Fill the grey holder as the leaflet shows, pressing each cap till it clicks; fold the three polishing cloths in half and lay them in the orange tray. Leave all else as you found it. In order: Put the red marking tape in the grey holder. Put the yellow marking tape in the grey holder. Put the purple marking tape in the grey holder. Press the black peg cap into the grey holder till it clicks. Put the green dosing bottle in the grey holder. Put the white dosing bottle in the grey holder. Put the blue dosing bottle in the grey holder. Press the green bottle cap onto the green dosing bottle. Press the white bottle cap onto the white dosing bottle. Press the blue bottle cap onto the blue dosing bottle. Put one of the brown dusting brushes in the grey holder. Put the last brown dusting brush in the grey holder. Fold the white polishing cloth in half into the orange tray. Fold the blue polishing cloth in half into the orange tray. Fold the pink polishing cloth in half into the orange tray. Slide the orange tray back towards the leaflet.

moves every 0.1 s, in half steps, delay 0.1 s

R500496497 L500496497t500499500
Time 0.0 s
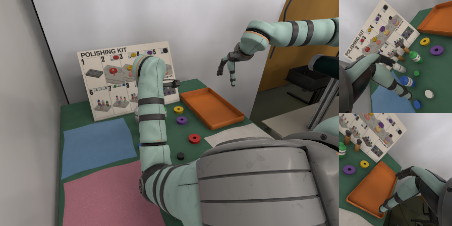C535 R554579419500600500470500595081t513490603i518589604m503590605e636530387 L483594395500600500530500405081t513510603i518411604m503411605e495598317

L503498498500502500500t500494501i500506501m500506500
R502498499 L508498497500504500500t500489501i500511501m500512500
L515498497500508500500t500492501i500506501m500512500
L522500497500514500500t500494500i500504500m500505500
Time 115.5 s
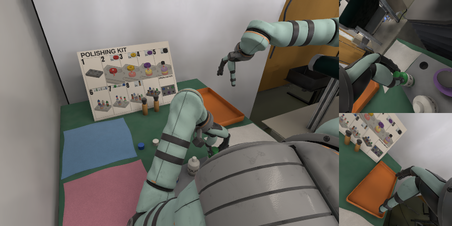C535 R555579419500600500470500595081t513490603i518589604m503590605e636530387 L535607352500600501405500470014t513475605i518450604m504448604e490607295

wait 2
L497508500
L499504498
L499500498
L499496498
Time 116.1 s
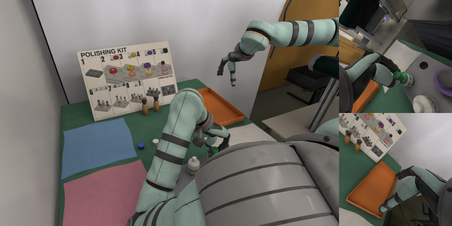C535 R554579419500600500470500595081t513490603i518589604m503590605e636530387 L535607352500600501405500470014t513475605i518450604m504448604e489607295

L499494498
L500492497
L502490499t502482494i499508497m499506498
L502490499
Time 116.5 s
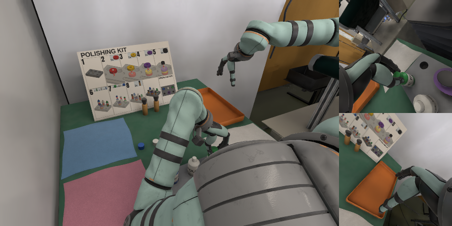C535 R554579419500600500470500595081t513490603i518589604m503590605e636530387 L535606352500600500405500470014t513475605i518450604m504447605e488606296

hold
hold
hold
L500498497
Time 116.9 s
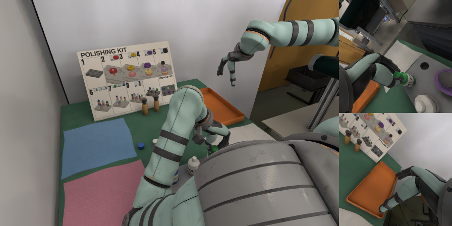C535 R554579419500600500470500595081t513490603i518589604m503590605e636530387 L535605352500600500405500470014t513475605i517449604m503447605e488606296

L500500497
L500502497
L502504499
L502502499
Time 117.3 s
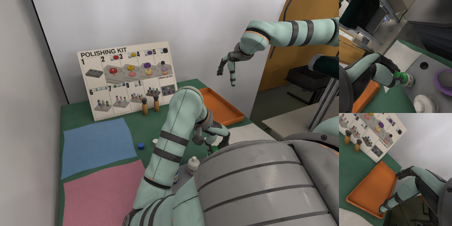C535 R554579419500600500470500595081t513490603i518589604m503590605e636530387 L535606352500600500405500470014t513475605i517449604m503447605e488606296

L500500497
hold
hold
Lt500487496i500507498m501505498
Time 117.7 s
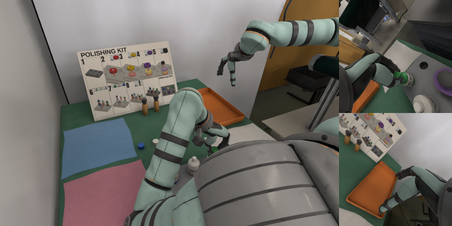C535 R554579419500600500470500595081t513490603i518589604m503590605e636530387 L535606352500600500405500470016t513476605i517449605m503447605e488606295

Lt500496499i500502499m500502499
Lt500501500i500499500m500499500
Lt500501500i500499500m500499500
Lt500501500i500498500m500498500
Lt500502500i500498500m500497500
Lt500505500i500494500m500494500
Lt500509499i500489500m500491500
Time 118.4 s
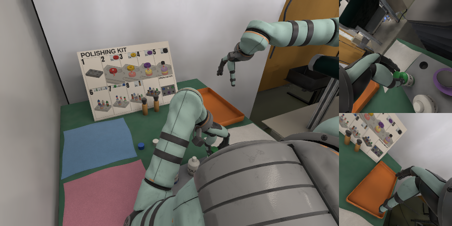C535 R554579419500600500470500595081t513490603i518589604m503590605e636530387 L535607352500600500405500470025t513480605i517444605m503442605e488606295

Lt500507500i500491501
Li500494501
hold
Li500499500
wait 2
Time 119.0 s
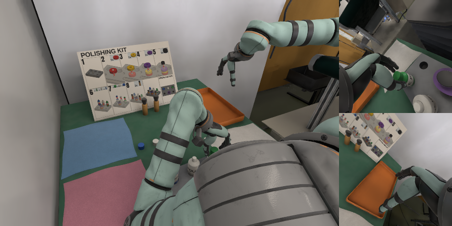C535 R554579419500600500470500595081t513490603i518589604m503590605e636530387 L535606352500600500405500470038t513486605i518436605m503436605e488606295

hold
L502490499
L502480499
L499468498e485484520
L492460503e478476528
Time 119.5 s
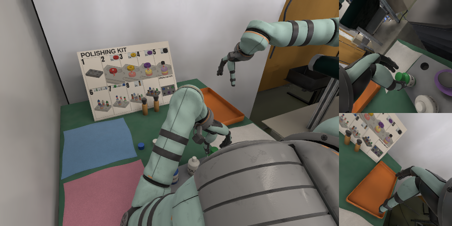C535 R554579419500600500470500595081t513490603i518589604m503590605e636530387 L535603352500600500405500470038t513486605i518436605m503436605e486604298

L474466518499498498500e474472526
L453478533499496498500e475476517
L435488543500494500500e482480513
L427496549501492502500e486484512
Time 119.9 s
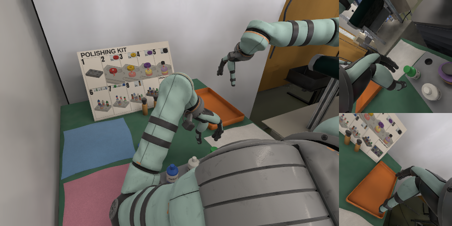C535 R554579419500600500470500595081t513490603i518589604m503590605e636530387 L523598360501600500406500467038t513486605i518436605m503436605e481599302

L428504551500492500500e492488513
L426510552500492500500e496490515
L427516549501492502500e502492516
L427522546502492503500e507496517
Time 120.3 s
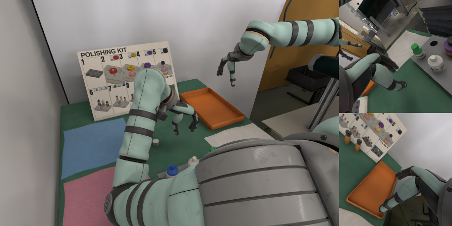C535 R554579419500600500470500595081t513490603i518589604m503590605e636530387 L508600371501600499408501462038t513486605i518436605m503436605e479596305

L433524544502492503500e512496521
L440524540501492502500e513496522
L446524535501494502500
L455526529502494503500
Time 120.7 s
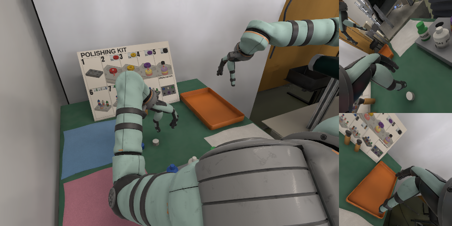C535 R554579419500600500470500595081t513490603i518589604m503590605e636530387 L493607381501600499410501457038t513486605i518436605m503436605e481595309

L468530520502494503500
L478532511
L486530505500498503500
L492524503
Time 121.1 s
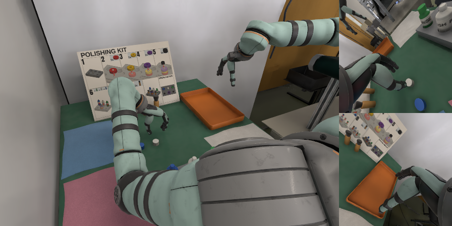C535 R554579419500600500470500595081t513490603i518589604m503590605e636530387 L488614384501600499411500455038t513486605i518436605m503436605e483596310

L497514500501498502500
L499508498
Le512504506
L502498499
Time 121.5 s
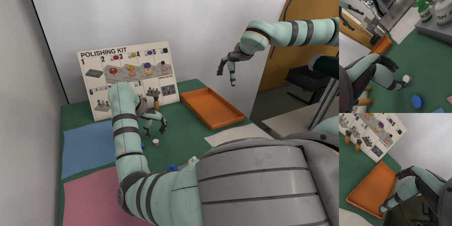C535 R554579419500600500470500595081t513490603i518589604m503590605e636530387 L488617384500600500411500454038t513486605i518436605m503436605e485597310

hold
hold
L502502499
L502512499
L500522497
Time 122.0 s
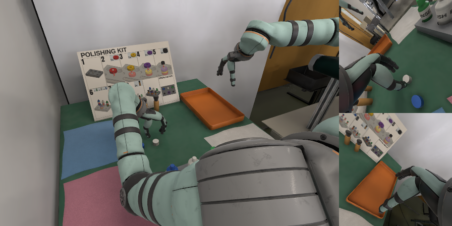C535 R554579419500600500470500595081t513490603i518589604m503590605e636530387 L488618384500600500411500454038t513486605i518436605m503436605e486598311

L500528497
L502526499
L502522499
L503518498
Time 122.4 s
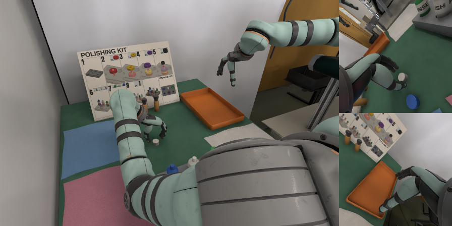C535 R554579419500600500470500595081t513490603i518589604m503590605e636530387 L487625384500600500411500454038t513486605i518436605m503436605e488599310

L503514498
L500508497
L500502497
hold
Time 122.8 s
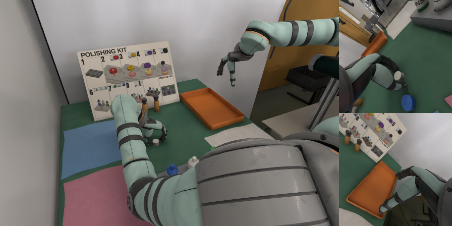C535 R554579419500600500470500595081t513490603i518589604m503590605e636530387 L488627384500600500411500454038t513486605i518436605m503436605e489600309

L502498499
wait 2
Lt500496500i500503500m500502501
Lt500494500i500505500m500504501
Lt500494500i500505500m500505500
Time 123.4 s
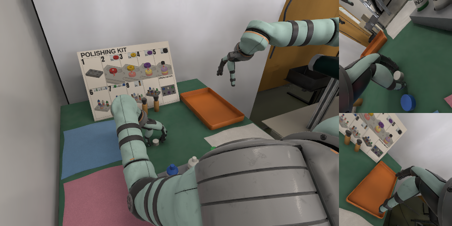C535 R554579419500600500470500595081t513490603i518589604m503590605e636530387 L488628384500600500411500454033t513484605i518438605m503437606e489600309

Lt500495500i500506500m500506500
Lt500495500i500506500m500506500
Lt500495500i500506500m500506500
Lt500495500i500506500m500506500
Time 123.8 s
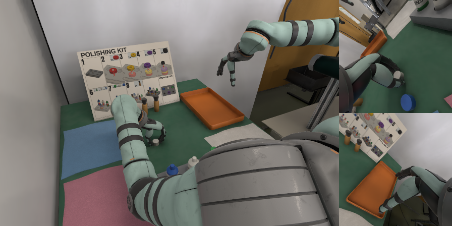C535 R554579419500600500470500595081t513490603i518589604m503590605e636530387 L488628384500600500411500454019t513477605i518446606m503445606e489600309

Lt500495500i500506500m500506500
Lt500498499i500502499m500501499
Lt500489497i500506498m501503498
Lt501479493i499511496m501506497
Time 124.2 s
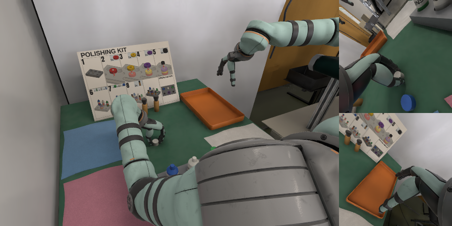C535 R554579419500600500470500595081t513490603i518589604m503590605e636530387 L488628384500600500411500454017t513477605i518448605m503447605e489600309

Lt502474490i499515494m501508496
Lt502476490m500509496
Li500516494m500510496
hold
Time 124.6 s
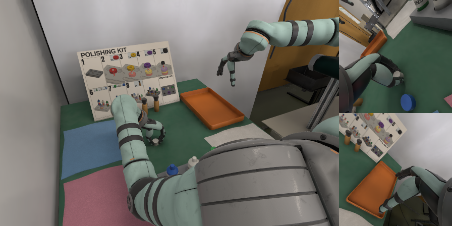C535 R554579419500600500470500595081t513490603i518589604m503590605e636530387 L488628384500600500411500454014t513474604i518449605m503447605e489600309

Lt502477491
hold
hold
L500490497
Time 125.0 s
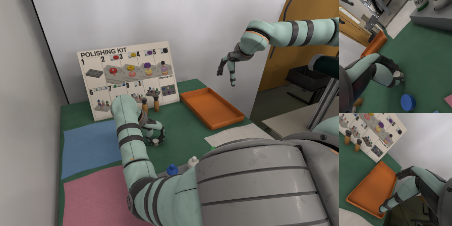C535 R554579419500600500470500595081t513490603i518589604m503590605e636530387 L488628384500600500411500454014t513474604i520450605m503447605e489600309

L502480496
L502466496
L503454498e491490509
L504440495e485484510
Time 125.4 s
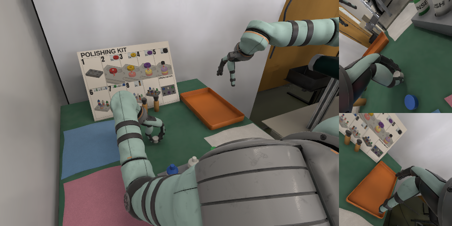C535 R554579419500600500470500595081t513490603i518589604m503590605e636530387 L488620383500600500411500454014t513474604i520450605m503447605e487599310

L506428491
L516422481500502500500
L527424466500504500500t503476491
L540436450499508498500
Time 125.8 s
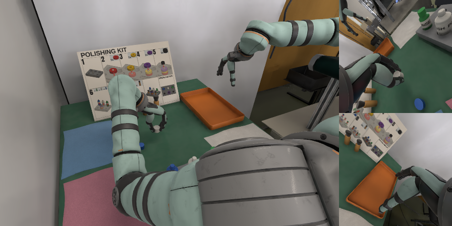C535 R554579419500600500470500595081t513490603i518589604m503590605e636530387 L492603378499600501410499456014t513474604i520450605m503447605e479595308

L551452440499512498500e473496472
L554464438499512498500e480500472
L552472439498512497500e482500471
L551478440498512497500e486500473
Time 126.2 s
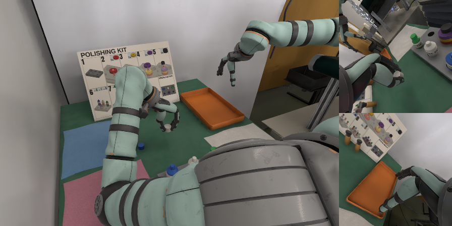C535 R554579419500600500470500595081t513490603i518589604m503590605e636530387 L502597366499600501407499463014t513474604i520450605m503447605e474594301

L546484443499510498500e490502475
L542490448499508498500e494506477
L537496452499508498500e498508480
L535500456499506498500
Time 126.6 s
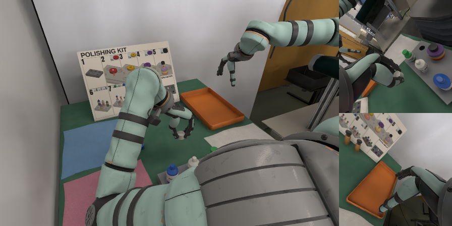C535 R554579419500600500470500595081t513490603i518589604m503590605e636530387 L512595354499600501405499469014t513474604i520450605m503447605e472595296

L531502461499504498500
L526502467499504498500t504476491m501510496
L522500472499504498500
L518500477499504498500
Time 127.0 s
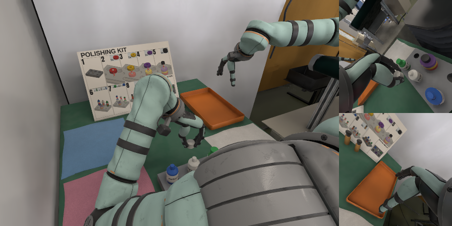C535 R554579419500600500470500595081t513490603i518589604m503590605e636530387 L517596348500600501404500471014t514474604i520450605m504447605e472597291

L515500482
L511498488500502500500e507506500
L506498491
hold
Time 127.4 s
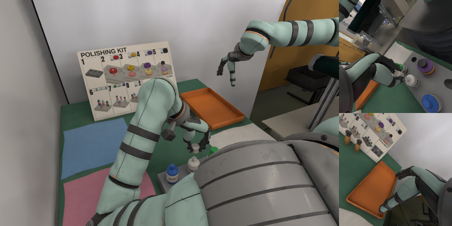C535 R554579419500600500470500595081t513490603i518589604m503590605e636530387 L519596345500600500404500473014t515475604i520449605m504447605e473598290

hold
hold
L502498499i497516493
L502502499
L502506499
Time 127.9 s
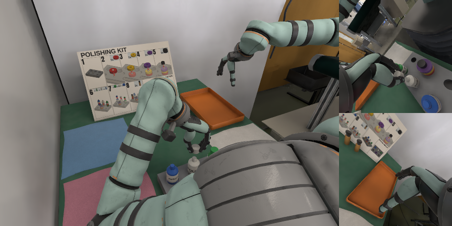C535 R554579419500600500470500595081t513490603i518589604m503590605e636530387 L519597345500600500404500473014t515475605i518449605m504448605e473598290

L503510498
L503512498
L502512499498500501500
L502512499
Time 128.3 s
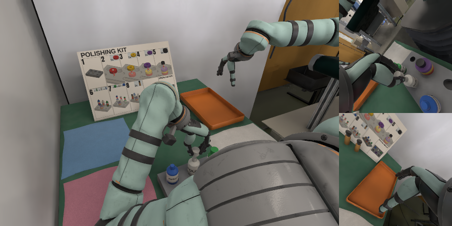C535 R554579419500600500470500595081t513490603i518589604m503590605e636530387 L519600345500600500404500473014t515475605i518449605m504448605e475600288

L502512499
L500508497
L500504497
L502502499t501476490i499515493
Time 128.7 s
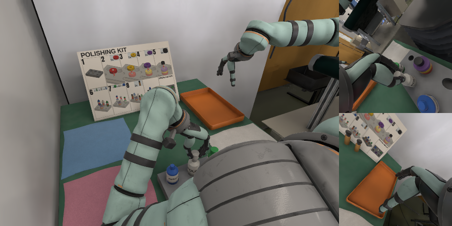C535 R554579419500600500470500595081t513490603i518589604m503590605e636530387 L519602345500600499404500473014t515475605i518449605m504448605e476601287

hold
L502498499
hold
hold
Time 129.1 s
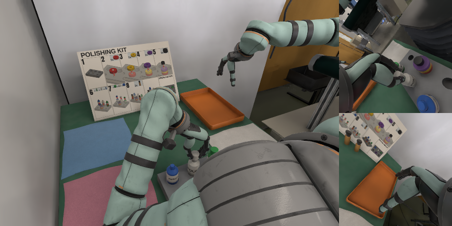C535 R554579419500600500470500595081t513490603i518589604m503590605e636530387 L519603345500600500404500473013t515475604i518449605m504448605e477602287

L502498499
L502500499
L502500499
L500502500
L500504500t500476490i498515494
L502504499
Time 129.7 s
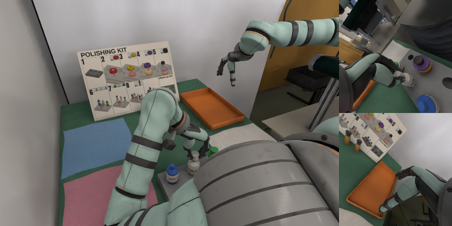C535 R554579419500600500470500595081t513490603i518589604m503590605e636530387 L519604345500600499404500473013t515475604i518449605m504448605e477602286

L502504499e513510501
L502504499
L502504499
L502504499
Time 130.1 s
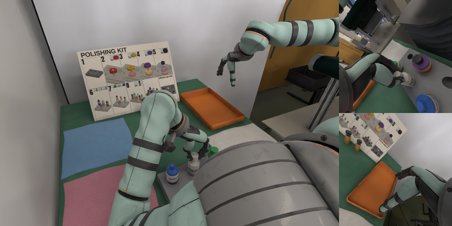C535 R554579419500600500470500595081t513490603i518589604m503590605e636530387 L519605345500600499404500473014t515475604i517449605m503448605e479604286

L502504499
L500504497
L500506497
L502508499t499476490
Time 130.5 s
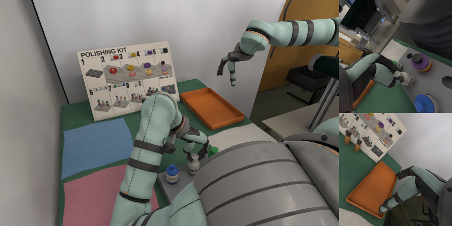C535 R554578419500600500470500595081t513490603i518589604m503590605e636530387 L519606345500600500404500473014t515475604i517449605m503448605e480604285

L500510500
L500512500
L500512500
L500514500t501476490m500508497
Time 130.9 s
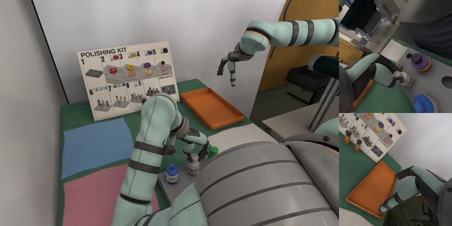C535 R554579419500600500470500595081t513490603i518589604m503590605e636530387 L519607345500600500404500473014t514475604i516449605m503448605e481605285

hold
hold
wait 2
L500508500
L499504498
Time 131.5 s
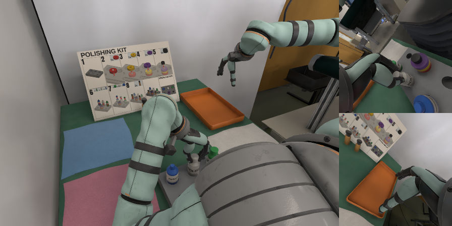C535 R554579419500600500470500595081t513490603i518589604m503590605e636530387 L519607345500600500404500473013t515475604i516450604m503449604e481605285

L497500500
L500498500
L502494499
L500492497
